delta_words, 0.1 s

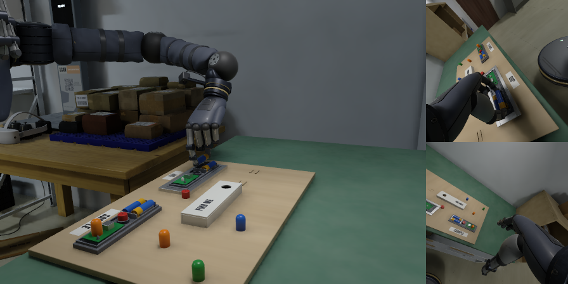R -315 -11 523, 0 100 0, 83 0 -56, 96, tips 15 -12 123, 21 106 124, 4 106 125, -13 107 122, -28 104 102. L -33 235 810, 2 100 4, 45 -5 89, 29, tips 15 -17 124, 15 -77 125, 7 -45 62, -10 -42 56, -22 -42 51. Camera 286, -1 24 97, 100 3 0

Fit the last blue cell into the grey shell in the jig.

R right 0 L down 5 tipaway 0 close 15t501483497i502518497m500500500r500500500l501500500
